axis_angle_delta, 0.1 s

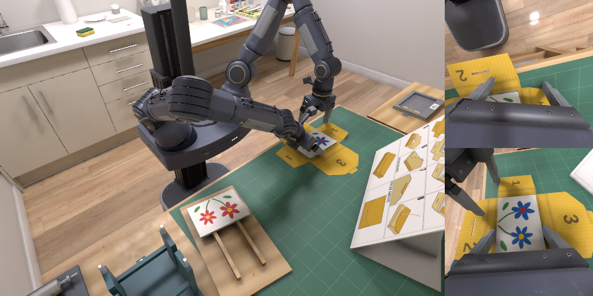R 428 203 17, 4 69 -73, 100 -6 0, 101. L 362 318 22, 1 -5 -100, 34 94 -4, 104. Base. Camera 798 -456 637, -60 44 -67, 62 79 -4

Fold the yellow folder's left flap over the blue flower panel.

right position: -0.1 0.0 -1.2; rotation: -0.92 0.00 0.39 1.4; gripper: 10.1
left position: 0.2 -0.2 0.6; rotation: -0.31 -0.95 0.00 3.5; gripper: 10.4
base: 0.0 0.0 0.0
